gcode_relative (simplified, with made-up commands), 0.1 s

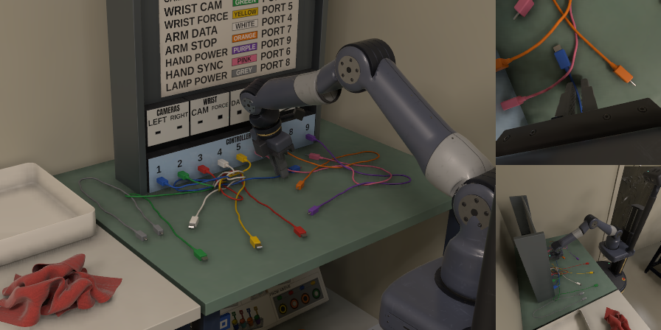R 675 -41 18, -3 -34 -94, -100 7 0, 13. Base. Camera -599 1120 795, 71 -58 -40, -63 -78 2

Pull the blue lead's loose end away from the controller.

G91 G1 X0.2 Y0.5 Z-0.3 A0.0 B0.0 C0.0 S0.0
